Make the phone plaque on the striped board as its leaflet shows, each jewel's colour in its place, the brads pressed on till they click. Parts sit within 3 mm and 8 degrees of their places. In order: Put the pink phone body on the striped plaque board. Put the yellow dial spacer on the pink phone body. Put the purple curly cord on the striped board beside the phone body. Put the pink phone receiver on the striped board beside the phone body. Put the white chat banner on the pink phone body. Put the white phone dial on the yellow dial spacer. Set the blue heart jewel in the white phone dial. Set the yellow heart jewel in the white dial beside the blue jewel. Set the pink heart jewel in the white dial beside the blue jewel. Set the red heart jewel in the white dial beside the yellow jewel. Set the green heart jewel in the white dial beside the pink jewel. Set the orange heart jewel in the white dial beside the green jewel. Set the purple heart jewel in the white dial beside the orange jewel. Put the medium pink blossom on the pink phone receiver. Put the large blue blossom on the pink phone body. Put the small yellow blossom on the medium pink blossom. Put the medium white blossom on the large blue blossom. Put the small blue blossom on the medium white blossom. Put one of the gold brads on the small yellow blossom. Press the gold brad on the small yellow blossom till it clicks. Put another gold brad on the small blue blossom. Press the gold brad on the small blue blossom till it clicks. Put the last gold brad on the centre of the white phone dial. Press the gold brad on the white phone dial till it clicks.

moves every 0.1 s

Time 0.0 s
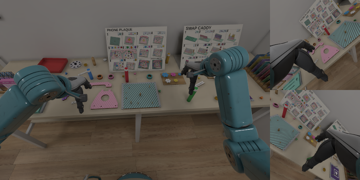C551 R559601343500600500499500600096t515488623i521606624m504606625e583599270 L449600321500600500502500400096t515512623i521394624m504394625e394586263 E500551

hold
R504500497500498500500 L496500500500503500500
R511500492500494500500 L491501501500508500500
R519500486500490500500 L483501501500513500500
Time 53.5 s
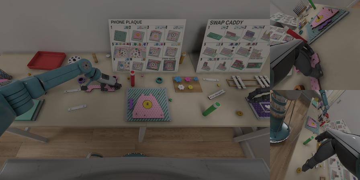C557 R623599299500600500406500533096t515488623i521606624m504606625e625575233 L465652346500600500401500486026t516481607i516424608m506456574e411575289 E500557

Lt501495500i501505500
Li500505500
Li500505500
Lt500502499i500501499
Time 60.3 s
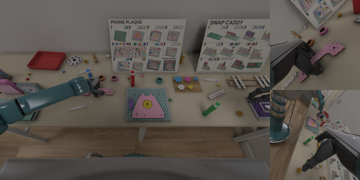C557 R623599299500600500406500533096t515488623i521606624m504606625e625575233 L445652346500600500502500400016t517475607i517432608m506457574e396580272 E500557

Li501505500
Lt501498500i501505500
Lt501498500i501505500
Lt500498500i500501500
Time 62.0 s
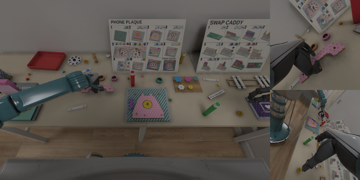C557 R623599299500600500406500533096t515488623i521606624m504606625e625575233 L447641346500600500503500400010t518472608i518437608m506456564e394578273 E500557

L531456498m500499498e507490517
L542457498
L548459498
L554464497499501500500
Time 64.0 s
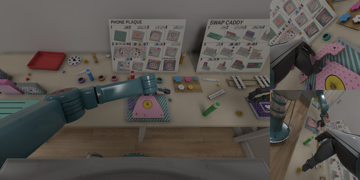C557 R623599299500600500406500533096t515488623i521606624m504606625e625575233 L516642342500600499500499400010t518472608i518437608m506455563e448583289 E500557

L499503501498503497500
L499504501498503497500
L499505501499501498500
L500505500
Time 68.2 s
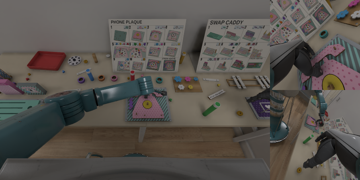C557 R622604301500600499407500538057t515497624i516595625m506543574e626575232 L515646342503600497497497400021t516479606i517430608m506456574e447585288 E500557

R497527525500513500500t500510494i499487488 L495461499500501500500
R497529531501517500500t500512487i501486483 L488452497500502500500
R496530535501519500500t500512484i501490487 L477451492500503500500
R496530536501520499500t501510488i502490494 L463457487500504501500
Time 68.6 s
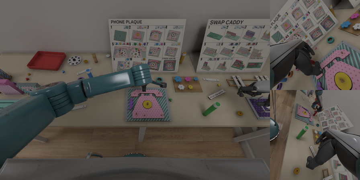C557 R621616314499600499418500557033t516513613i516577609m506543574e623579237 L510627340503600498495498400017t517476606i517430608m506456574e437580292 E500557

R496529534501518499500t501511493i500497498 L451470484500506501500e445489498
R497528529501516500500i501495500 L444484481499507501500e438490490
R497525522501512500500t500502499i501495499m500500499 L440496479499507501500e436492481
R498523514501508499500t500498500i500498500m500501500 L440505479499508501500e436493473
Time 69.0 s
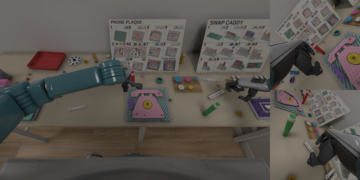C557 R620628326499600499433500574020t517522606i517571607m506543574e618584243 L487619332502600498485499401017t517476606i517430608m506456574e412576288 E500557

R499516508501505499500t500501500i500499500m500501500 L440510480500508501500e438490466
Rm500500501 L440514479500507500500e442487461
R500501500500500500500t500503499i501496499m500500499 L441516479500507500500e446482458
Rt500507498i501491497m500500497 L442518480500507501500e452478457
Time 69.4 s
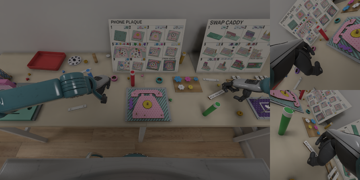C557 R619632328500600500436500577018t517523606i517569607m506544574e616586244 L462624323501600499474499403017t517476606i517430608m506456574e387571272 E500557

Rt500501500i499501500m500499500 L446517481500507501500
Rt500499501m500500501 L451515483500506500500
Ri499505502m500500502 L460512486500505500500
L469510490500503500500
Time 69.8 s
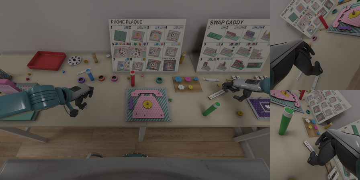C557 R619632328500600500436500577017t517524606i517569607m506544574e616586244 L442631316501600499466500406017t517476606i517430608m506456574e374561255 E500557

L480507494499502500500
hold
hold
L500500500
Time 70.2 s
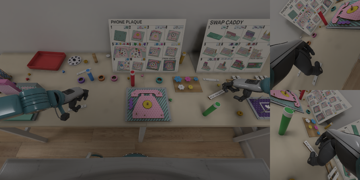C557 R619632328500600500436500577018t517524607i517570608m506544574e616586244 L436632314501600499464499407017t517476606i517430608m506456574e371558252 E500557

hold
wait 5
R499502507500504500500 L498489499
R498505515500508500500 L494478498500501500500
R498509523500512500500 L483470494500502500500
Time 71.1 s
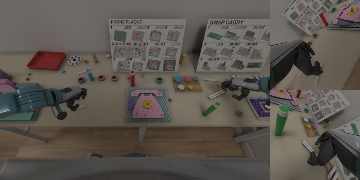C557 R619633331500600500441500581018t517524607i517570608m506544574e615587246 L435628314501600499463499407017t517476606i517430608m506456574e370555251 E500557

R497514526500514500500 L471466491500504500500
R497518522500512500500 L459466486500505500500
R498518514501508500500 L451469483500506500500
R499512507501504499500 L451474483501506500500
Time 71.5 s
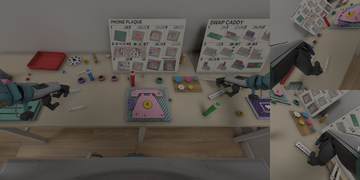C557 R618640340499600500455500589018t517524607i517570608m506544574e611589252 L419614308500600499457499410017t517476606i517430608m506456574e365538235 E500557

L455480485501506500500
L465490488500505500500
L475497492500503500500
L486500496
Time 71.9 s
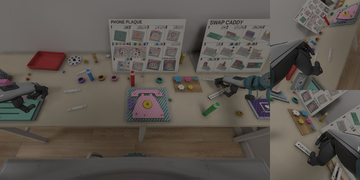C557 R618641340500600500456500590018t517524607i517570608m506544574e610590252 L404608303500600500451500413017t517476606i517430608m506456574e366527224 E500557

hold
hold
hold
R501507500
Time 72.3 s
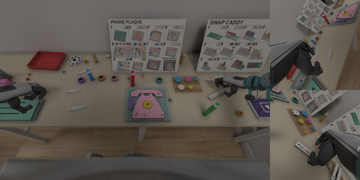C557 R618641340500600500456500590018t517524607i517570608m506544574e610590252 L402608302500600500451500413017t517476606i517430608m506456574e366526224 E500557

R502514500
R501518500
R500517500
R499515500
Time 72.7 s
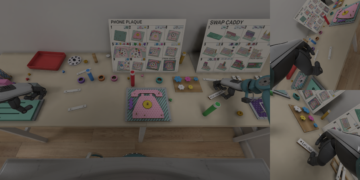C557 R618648340500600500456500590018t517524607i517570608m506544574e608591254 L402608302500600500451500413017t517476606i517430608m506456574e366526224 E500557

R500512500
R500509500
R500506500
R500504500
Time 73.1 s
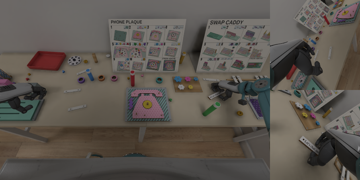C557 R618652340500600500456500590018t517524607i517570608m506544574e607591255 L402608302500600500451500413017t517476606i517430608m506456574e366526224 E500557

hold
hold
Rt501503500i501497500
Rt501505500i501495500
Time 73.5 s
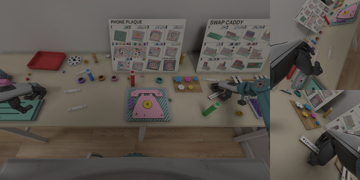C557 R618652340500600500456500590016t517525607i517568608m506544574e607591255 L403608302500600500451500413017t517476606i517430608m506456574e366526224 E500557

hold
Ri500495500
Rt500502500i500495500
Ri500495500
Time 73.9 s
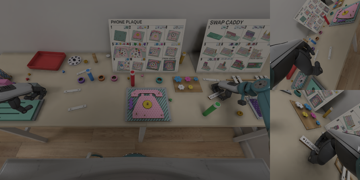C557 R618652340500600500456500590009t517529607i518562608m506544574e607591255 L403608302500600500451500413017t517476606i517430608m506456574e366526224 E500557

Rt500502500i501495500
Rt500501499i500497499
Rt501507496i502493495m500500497
Rt501513493i502488492
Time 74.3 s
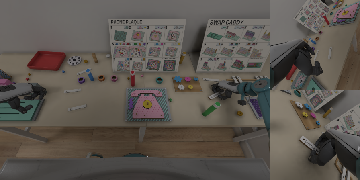C557 R618652340500600500456500590008t518530606i518561608m506544573e607591255 L402608302500600500451500413017t517476606i517430608m506456574e366526224 E500557

Rt501514493i503487492m500500497
Rt501515493i503484492m500500497
Rm500500497
Ri501484491m500500497
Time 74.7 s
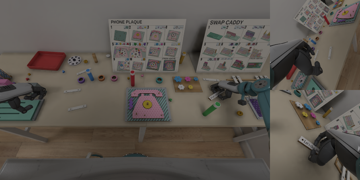C557 R618652340500600500456500590007t519531607i521561608m506544569e607591255 L403608302500600500451500413017t517476606i517430608m506456574e366526224 E500557

Rt501515492m500500497
hold
R500496499m500500497
R498491499
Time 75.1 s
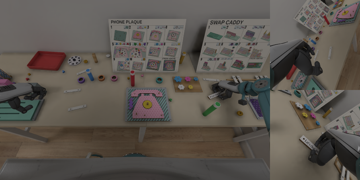C557 R618652340500600500456500590007t518531607i518561609m506544566e607591254 L402608302500600500451500413017t517476606i517430608m506456574e366526224 E500557

R491486498500502500500m500500497
R480483496500504500500
R467483494500505500500
R456485491500507501500m500501499
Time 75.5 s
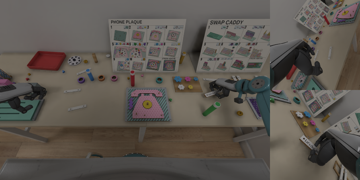C557 R608644338501600500461500592007t519531607i518561609m506544563e607593248 L402608302500600500451500413017t517476606i517430608m506456574e366526224 E500557

R447487489500508501500
R444488488500509501500e478518481
R442489488500509501500e472520486
R442489488500510500500
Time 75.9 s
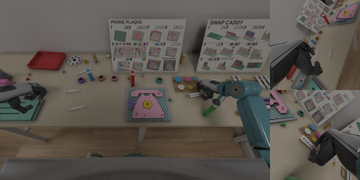C557 R584639333500600500474500597007t519531607i518561609m506545563e599601240 L402609302500600500451500413017t517476606i517430608m506456574e366526224 E500557

R442489488500510500500
R444489489500509500500 L500500500
R450491490500508500500
R457492491500507500500
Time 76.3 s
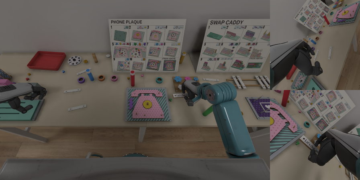C557 R561635328500600501487499599007t519531607i518561609m506545563e585607237 L402609302500600500451500413017t517476606i517430608m506456574e366526224 E500557

R467492493500505501500
R476492495499503501500
R487495497499502500500
hold
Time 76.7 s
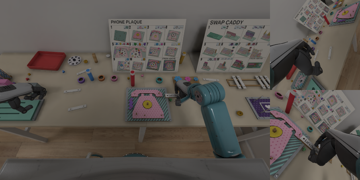C557 R553632326500600500492500600007t519531607i518561609m506545563e577609238 L403609302500600500451500413017t517476606i517430608m506456574e366526224 E500557

hold
hold
hold
B499500500
B490500500
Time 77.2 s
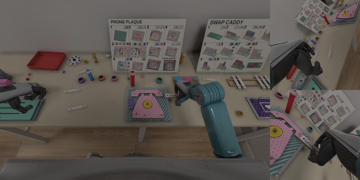C557 R553632326500600500492500600007t519531607i518561609m506545563e577609238 L403609302500600500451500413017t517476606i517430608m506456574e366526224 E500557

B477499500
B467499500
B468499501
B481500501
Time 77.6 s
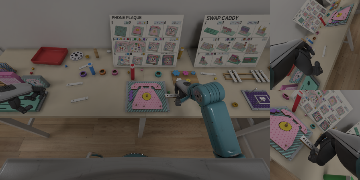C557 R553632326500600500492500600007t519531607i518561609m506545563e577610240 L402608303500600500451500413017t517476606i517430608m506456574e366526226 E500557

R500502503500500500500
hold
R500501501
hold
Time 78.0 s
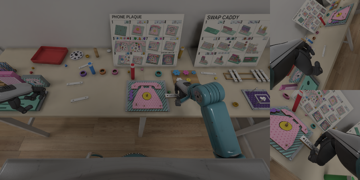C557 R553632326500600500492500600007t519531607i518561609m506545563e577609237 L402609302500600500451500413017t517476606i517430608m506456574e366526224 E500557

Rt499515491
hold
hold
hold
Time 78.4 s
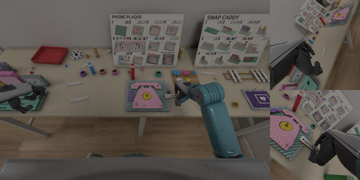C557 R553632326500600500492500600007t518531607i518561609m506545563e577609237 L402609302500600500451500413017t517476606i517430608m506456574e366526224 E500557

R491496498500502500500
R480494496500503500500e493501503
R465499493500505500500e496500505
R455507490500507500500e497500508
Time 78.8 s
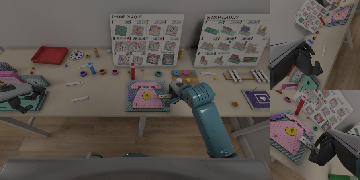C557 R542632323500600500498500600007t518531607i518561609m506545563e575610239 L402609302500600500451500413017t517476606i517430608m506456574e366526224 E500557

R452515489500508500500e495500509
R455520489500507500500e495500511
R468523492500505500500e498500508
R483523496500503501500e498500502
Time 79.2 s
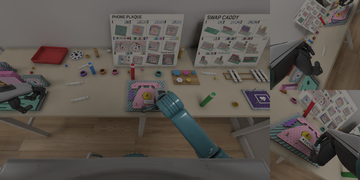C557 R526640319500600500507500600007t518531607i518561609m506545563e573610243 L403609302500600500451500413017t517476606i517430608m506456574e366526224 E500557

R493514498500501501500e499500498
R497505499
hold
hold
R501500500
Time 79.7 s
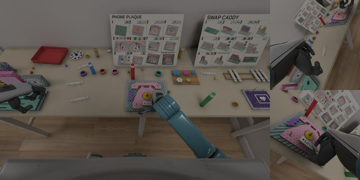C557 R525643319500600500508500600007t518531607i518561609m506545563e573610242 L402609302500600500451500413017t517476606i517430608m506456574e366526224 E500557

hold
hold
R501500500
hold
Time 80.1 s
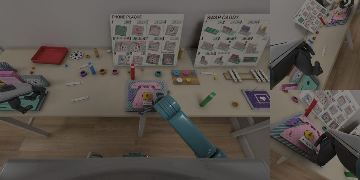C557 R525643319500600500507500600007t518531607i518561609m506545563e573610242 L403609302500600500451500413017t517476606i517430608m506456574e366526224 E500557

hold
hold
R500501501500500498500
R499503501501499495500
R498504501501499495500
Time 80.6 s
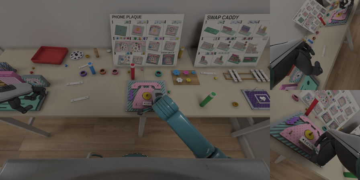C557 R525644319504600501507499600007t518531607i518561609m506545563e572610243 L402609302500600500451500413017t517476606i517430608m506456574e366526224 E500557

R499505500
R500505500
R501505500
R500505500
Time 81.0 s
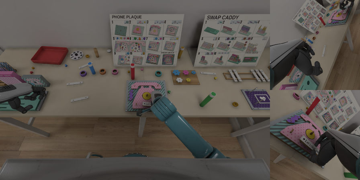C557 R525646320505600501507498600007t518531607i518561609m506545563e572610243 L402609302500600500451500413017t517476606i517430608m506456574e366526224 E500557

R500505500
R500500500
hold
hold
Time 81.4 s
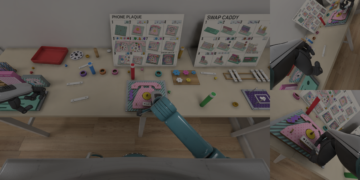C557 R525646319505600501507499600007t517531607i518561609m506545563e572610242 L403609302500600500451500413017t517476606i517430608m506456574e366526224 E500557

hold
hold
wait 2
R500501500500499500500
R500503500
